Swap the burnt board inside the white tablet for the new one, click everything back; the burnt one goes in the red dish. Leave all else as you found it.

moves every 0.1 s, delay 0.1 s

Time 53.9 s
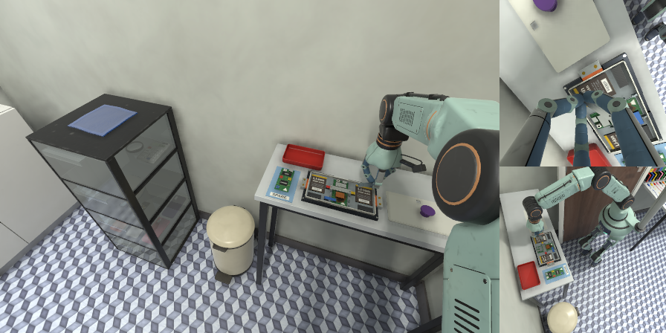C543 R602630377513599502402513485003t500493645i511503647m490503647e570544296

Rt500504498i489497494m511497494
hold
Rt500500501i493499497m507499497
Rt500499500
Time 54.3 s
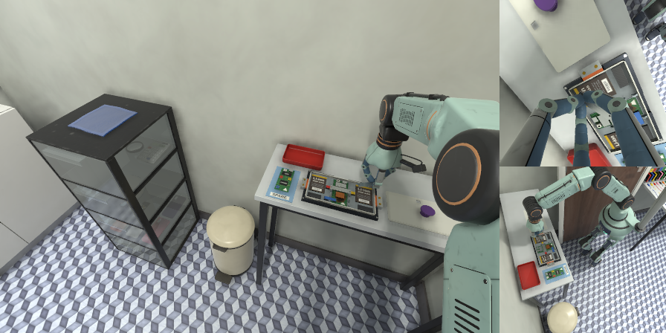C543 R602630377514599502402514485003t500493645i511503647m489503647e570544296

B500500499
Rt500501500 B503501492
Rt500501500 B509504479
B517506464
B523508451
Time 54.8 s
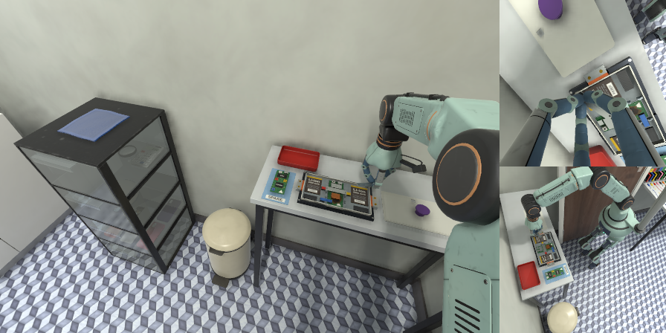C543 R601630378513599502402514485003t500493645i511503647m489503647e569544296

B527510441
R500500500 B530511434
B532511429
B532510429
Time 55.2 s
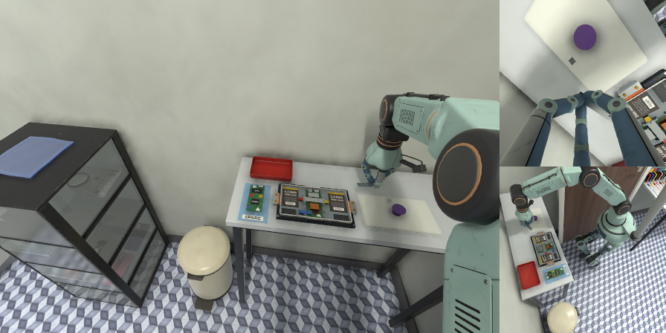C543 R602630377514599502402514485003t500493645i511503647m489503647e569544295

B531510433
B528509438
B523508448
B518507459
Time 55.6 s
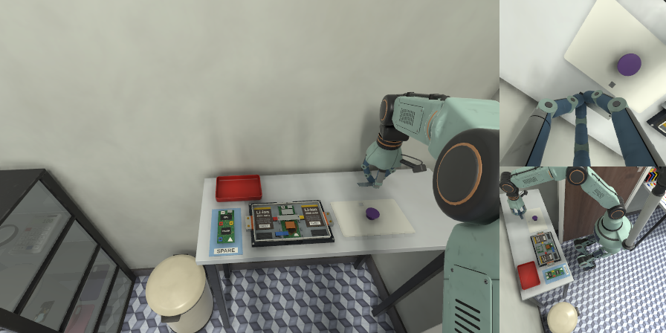C543 R602630377513599502402514485003t500493645i511503647m489503647e570544294

B512505472
B505502488
hold
hold
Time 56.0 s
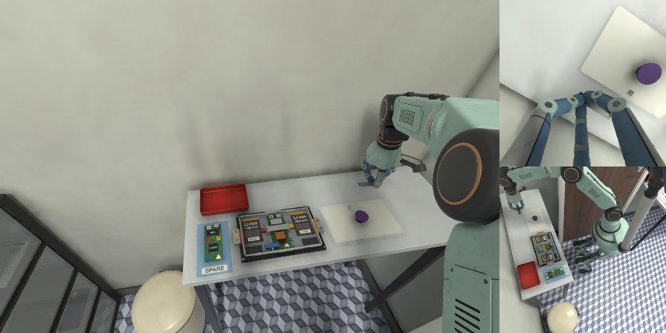C543 R602630377513599502402514485003t500493645i511503647m489503647e570544296

hold
hold
hold
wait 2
R504508503500500499500
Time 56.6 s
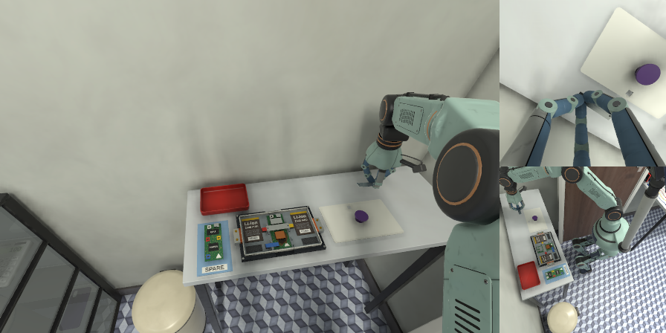C543 R602630377513599502402514485003t500493645i511503647m489503647e570544296

R508517506501500497500
R507524506501501496500
R504526504501501496500
R502522502
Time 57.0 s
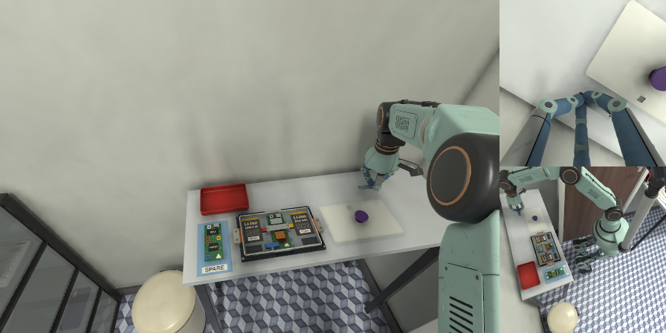C543 R604636379517599502403517486003t500493645i511503647m489503647e571547298

R500515500
R500507500
hold
R500502500
